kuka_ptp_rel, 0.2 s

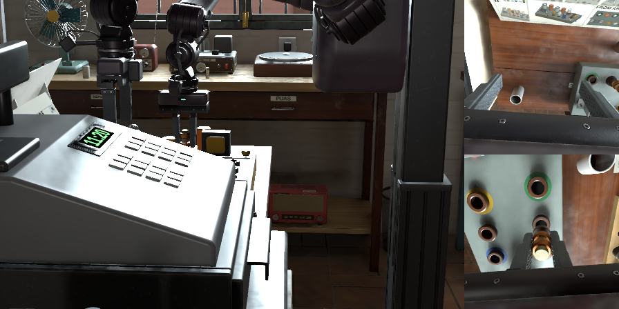R joints 101 14 -110 99 -71 8 84, 434 -13 135, -1 0 -100, 100 0 -1, 24. L joints -38 137 29 95 -66 33 129, 508 350 264, 0 0 -100, -2 -100 0, 110. Torso joints 806. Base. Camera 205 1701 561, 7 -96 -26, -100 -7 0

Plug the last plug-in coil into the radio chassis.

R: PTP_REL {A1 -0.52, A2 -0.06, A3 -0.35, A4 -0.29, A5 0.36, A6 -0.47, A7 -0.23}
R: GRIP(10.8)
